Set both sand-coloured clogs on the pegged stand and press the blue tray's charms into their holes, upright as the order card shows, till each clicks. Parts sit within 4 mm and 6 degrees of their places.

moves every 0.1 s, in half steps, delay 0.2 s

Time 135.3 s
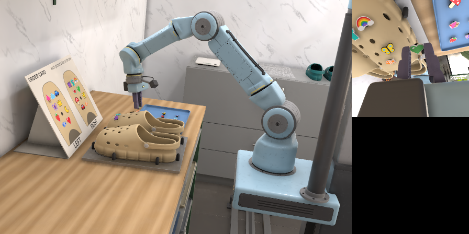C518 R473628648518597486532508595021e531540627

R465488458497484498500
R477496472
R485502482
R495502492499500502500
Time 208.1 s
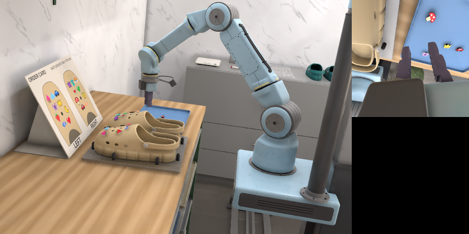C518 R485630662504600495462506592028e543532633

R543558594507542504500
R531556568503526502500
R518546539502512501500
R507528519
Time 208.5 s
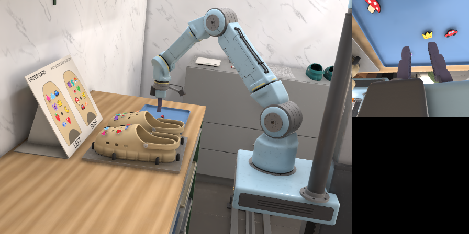C518 R496643685500600499502501600028e543538643

hold
hold
hold
R499514497
R499526497501502498500
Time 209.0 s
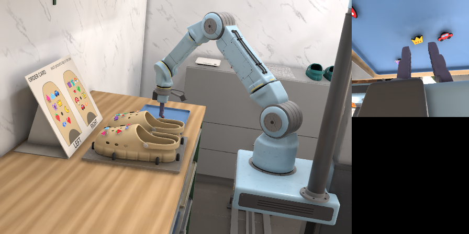C518 R498648689500600499505501600028e542542648

R499530497
R500522500
R502512501
R501504503500500500472
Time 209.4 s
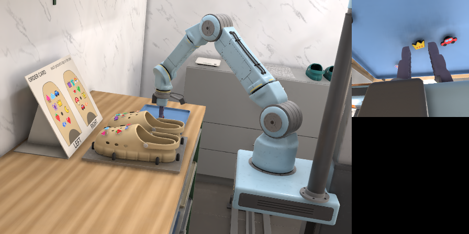C518 R498651688501600500505500600028e540544648

hold
hold
hold
hold
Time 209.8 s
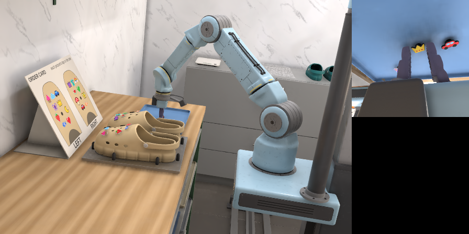C518 R498653689501600500506500600021e540545649

hold
R500498500
R500484500
R498468496
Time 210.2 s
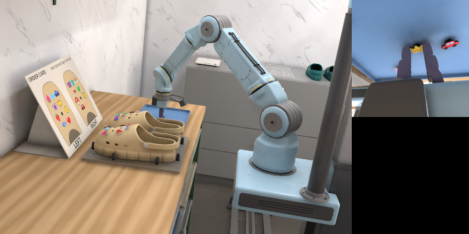C518 R498653689501600500506500600020e540545649

R490450478
R479438454499502497500
R469434427499504495500
R461438410497508493500
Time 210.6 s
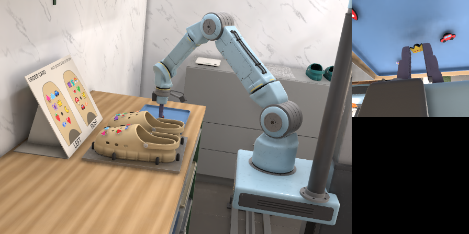C518 R497647687500600500506500600020e542541646

R458444399498508492500
R455450397498508492500
R454454395496510491500
R454460395496510491500
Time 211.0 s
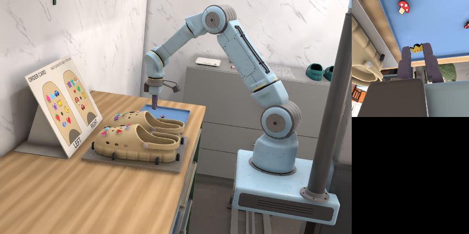C518 R489634669505600499510501599020e541534632

R453468394496508491500
R453474389496508491500
R453484389496510491500
R451490388498510492500
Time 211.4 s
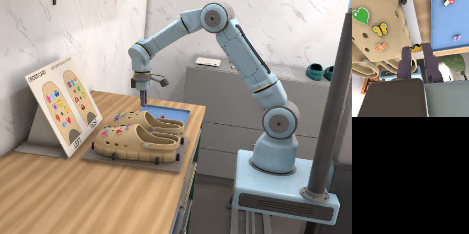C518 R479625646511599496517502598020e537532619

R451498388498508492500
R453502389496508491500
R458506399498508492500
R463510412499506495500
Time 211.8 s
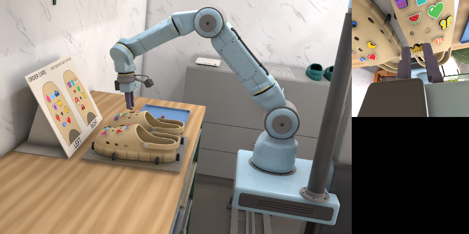C518 R468622622518598493524502597020e531535608

R469510427498504496500
R477510446
R486510466
R494512480
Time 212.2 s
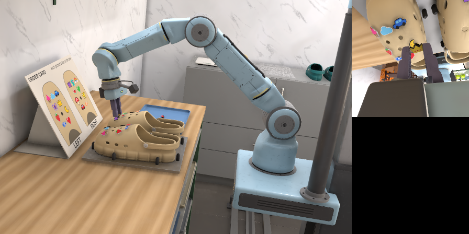C518 R460624602522597491529502596020e524542600

hold
hold
R500500500
hold
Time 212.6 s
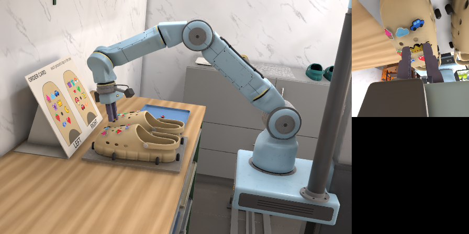C518 R458626597522597491529502596020e522544598

R500502500
R504514498501500498500
R505528496504500498500
R505530496
R505526499
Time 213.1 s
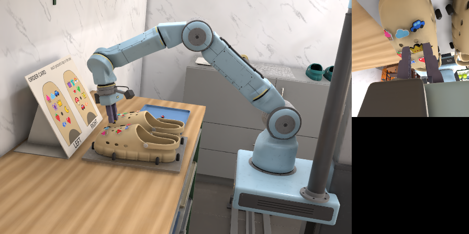C518 R459628597523597491529502596020e522545597

R505520499
R504520498
R503520499
R503518499
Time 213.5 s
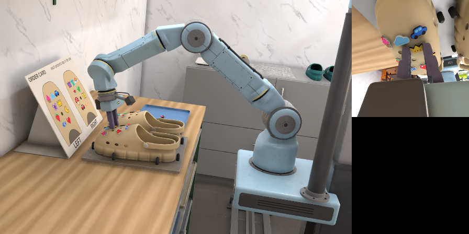C518 R459632596523597492529501596020e521546596

R500506500
R497494501
R497492501
hold
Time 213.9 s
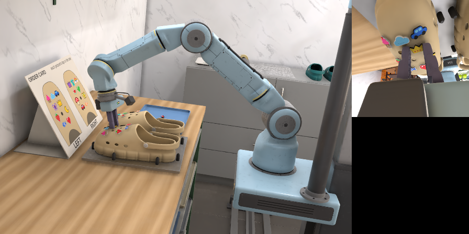C518 R459632596524597492529500596020e521546596

hold
hold
R502500501500502500500
R503502499
R502502501500502500500
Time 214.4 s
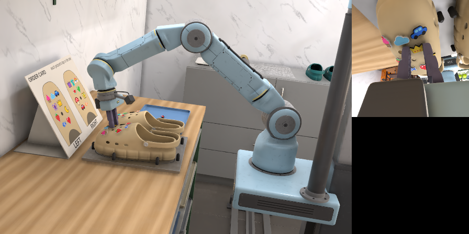C518 R459631596523597492529501596020e521546597

R500500500500502500510
R500500500500500500505
hold
hold
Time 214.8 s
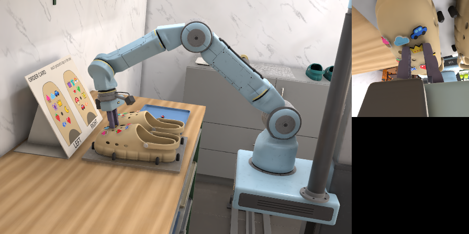C518 R459631596523597492531501595022e521545597

R500498500
R497486501
R495474504500500500504
R510468525500502500500
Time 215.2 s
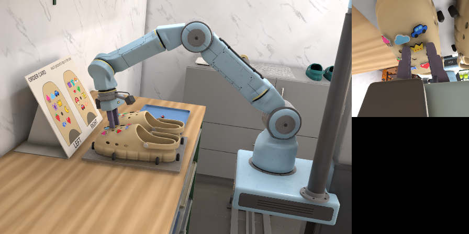C518 R459631596523597492530501595025e521545597

R530470551500504500500
R548474579502506504500
R559478592503508507500
R564482598503512507500
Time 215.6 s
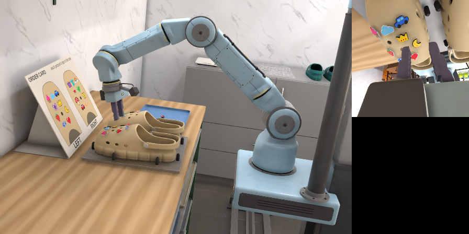C518 R463624604522597492532500595029e524541599

R563488600505512508500
R563496600505512508500
R567502602505512508500
R565510601505512508500
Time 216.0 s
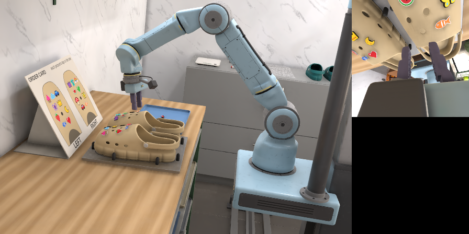C518 R477621625516598493540500592029e535531607

R563518597505512508500
R562528594505514508500
R563536597506514509500
R560542593506512509500
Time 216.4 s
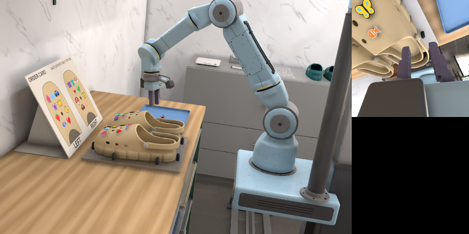C518 R491624646510599495548500588029e544526615

R560550590505512508500
R554562584505512508500
R545570572503510507500
R530566547502506504500
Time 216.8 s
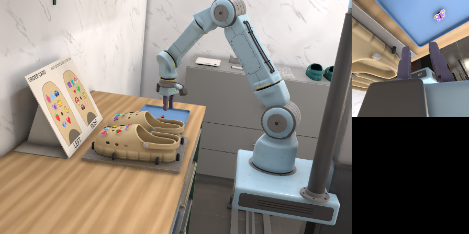C518 R504634666503600498557500582029e547527625

R517556522
R504530505502500501500
R499510502
R500500500
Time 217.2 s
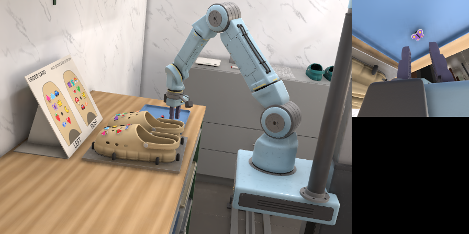C518 R510647675501600499560500580029e545532636

hold
R500502500
R500514500
R497524501
R497526501
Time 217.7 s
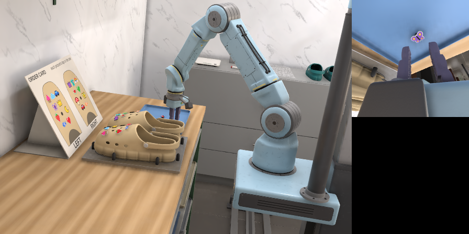C518 R510648675500600500560500580029e544533636

R499522502
R502512501
R503504502500500500471
hold
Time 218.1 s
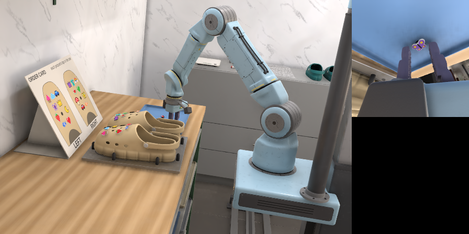C518 R510653675500600500560500580029e542536638

hold
hold
hold
hold
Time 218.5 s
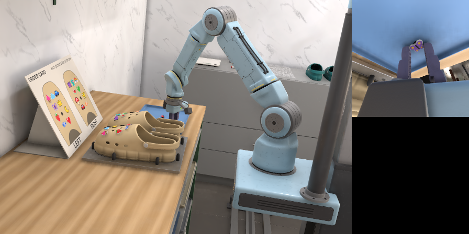C518 R510653675500600500560500580021e542536639

R500498500
R500484500
R498468496
R483450473
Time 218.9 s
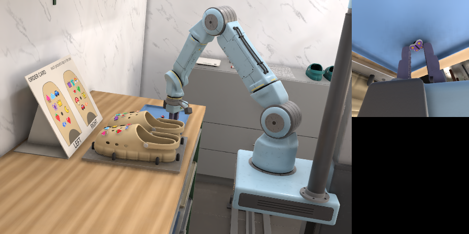C518 R510653675500600500560500580021e542536639

R469440448501500498500
R456432426501500494500
R449428415502500492500
R445430410504498490500
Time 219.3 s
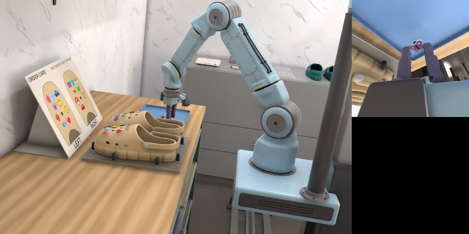C518 R505642668501600500560499580021e544531631

R448434409504498490500
R444438405504500490500
R440444402504500490500
R436456398502500489500
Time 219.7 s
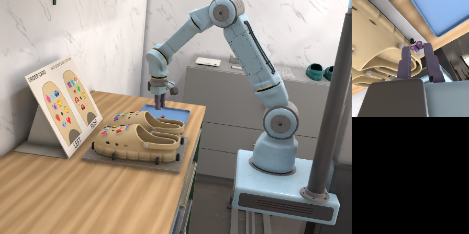C518 R494626648508600503559493581021e545525615

R437468396502498489500
R436482393504498490500
R436496393504500490500
R435510392504500490500
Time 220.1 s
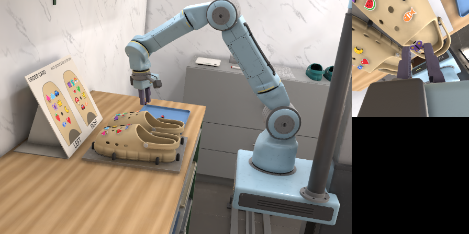C518 R480617626515599506557486581021e541526602

R437520396504498490500
R443526402502498492500
R448526412501500494500
R460524431
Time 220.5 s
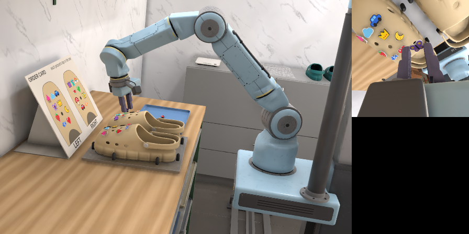C518 R466620603523597509556479581021e530535591

R470522446
R481518465
R490514482
R496506495500500500500
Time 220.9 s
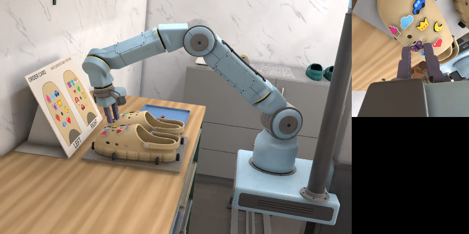C518 R458625589525596509555478580021e522545584

R498502499
hold
hold
R506516501500498500500
R511530502
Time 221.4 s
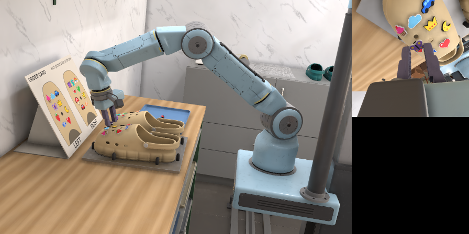C518 R457626588525596510555478580021e521547583

R509532501
R506524501
R505520503
R505520503
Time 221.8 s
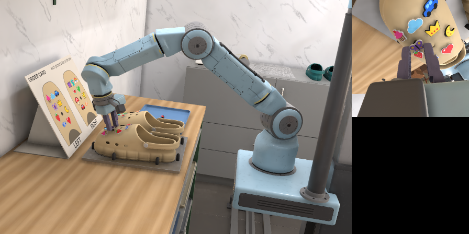C518 R459631588525596510554478581021e521548583

hold
hold
R502506501
R500496500
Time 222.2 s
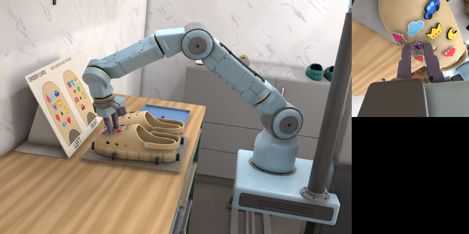C518 R459632588524596510555478581021e520548582

R498492499
hold
hold
hold
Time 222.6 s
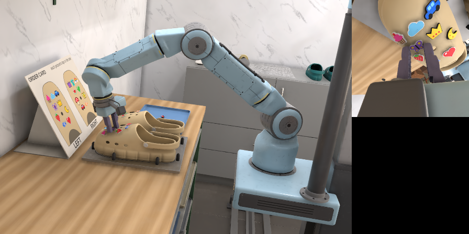C518 R459632588525596509555478581021e521548583

R500500500502498501500
R502502501
hold
R500500500500500500510
R500500500500500500506
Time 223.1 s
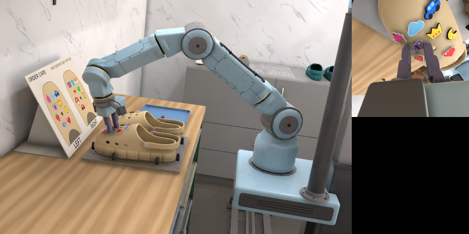C518 R459632588524596510554478581021e521547582

hold
hold
R498498499
R495486497
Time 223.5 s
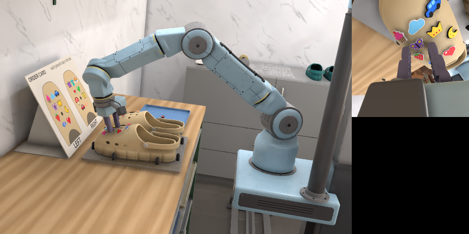C518 R459632588524596510554478581027e521547582

R494474499500498500500
R502468524500494500500
R513466555497488501500
R522466586495470501500
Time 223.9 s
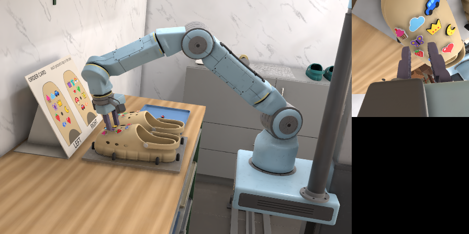C518 R458629588524596510554478581027e521547582

R530470600492452502500
R532474609489442503500
R535478611489438503500
R535488611491436504500
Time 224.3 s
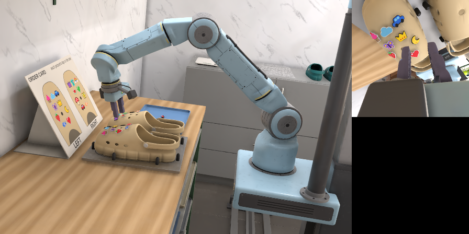C518 R463622604521597511535482592027e527539592

R534496610491436504500
R533506611489436503500
R534514610489436503500
R533524607490436505500
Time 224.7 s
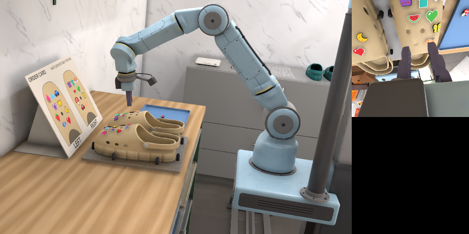C518 R470619628513599511489490599027e535531607

R534534605490436505500
R532546601489436503500
R529558590489438503500
R524578576491444504500
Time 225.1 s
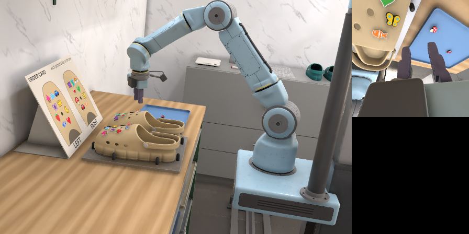C518 R478624652505600507444497583027e541530624

R519588556491452504500
R511578532495470501500
R505558515499486502500
R501532503
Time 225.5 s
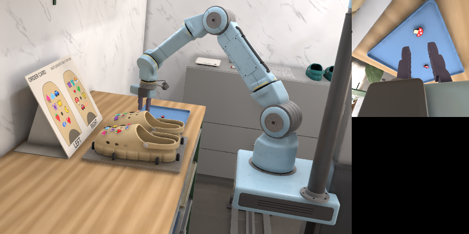C518 R483637667501600501417500556027e541538641

hold
hold
hold
R500514500
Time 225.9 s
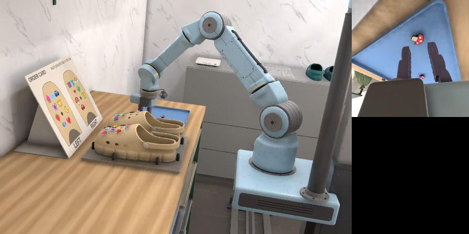C518 R484648670500600500412500547027e540542645

R501526498
R499530497498500499500
R498522499
R499512502
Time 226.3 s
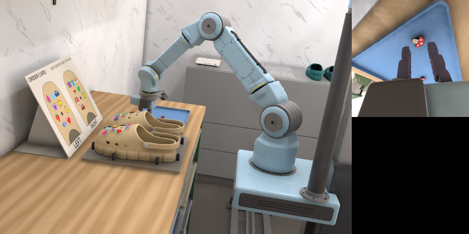C518 R484651670500600500412500547027e539543646

R499504502500500500473
hold
hold
hold
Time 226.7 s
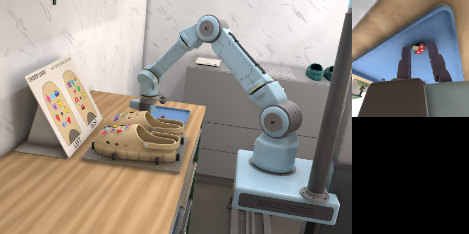C518 R484654670500600499412501547027e537546647

hold
hold
R500496500
R500484500
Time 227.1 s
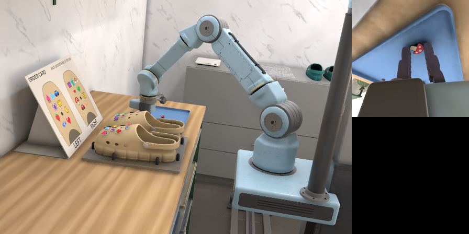C518 R484654670500600499412501547021e537546647

R498468499
R498444492502492497500e509472473
R495426481505480489500
R488418455509462482500
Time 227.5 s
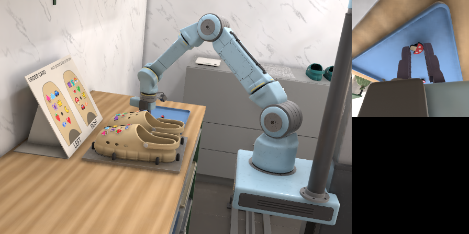C518 R484651670500600499412501547021e539544646

R481422435511448474500
R475432414513442471500
R473446406514442469500
R471458402514440469500
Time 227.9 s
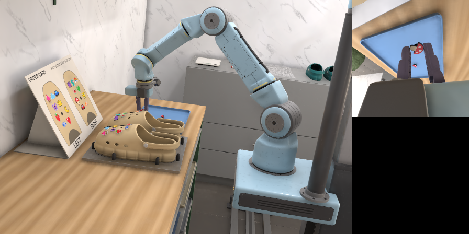C518 R481633661512599507403510523021e539537635

R469468401513442471500
R471480410511450474500
R475490422509458477500
R480498436507470485500
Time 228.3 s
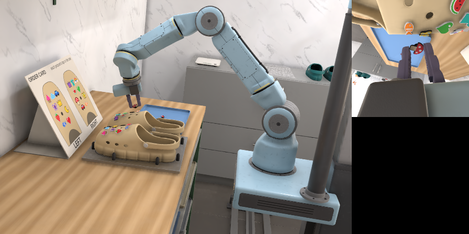C518 R475624641526593525407531482021e532536619

R486504449504484490500
R493506470502492497500
R497510486
R499506495500500500500
